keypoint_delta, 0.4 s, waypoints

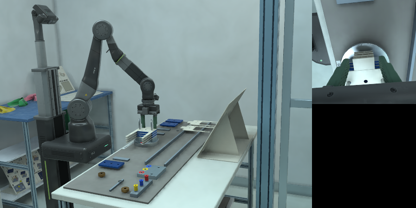R -58 498 1752, -1 100 0, 91 0 -41, 56. Base. Camera 585, -1 21 98, 100 4 0

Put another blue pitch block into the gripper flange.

R512478528480500493519501507 B500500500
